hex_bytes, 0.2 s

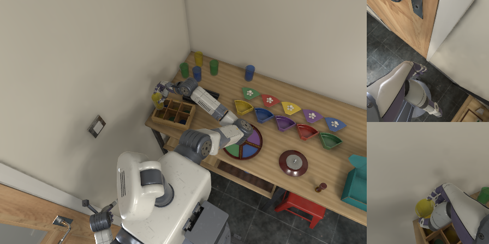R -265 1210 777, -64 71 -29, -41 0 91, 31, tips 15 16 124, 15 79 125, 7 45 63, -10 43 56, -22 42 51. L -484 1334 241, 28 70 66, 66 -64 40, 96, tips 15 12 123, 21 -106 124, 4 -106 125, -13 -107 122, -28 -104 102. Base. Camera 1430, -9 89 45, 99 10 0

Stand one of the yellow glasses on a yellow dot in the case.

81C7FA8618158047F3D54800800800800800800800800800800800800800800800800800800800800800000800800800800800800800800800800800800800800800800800800
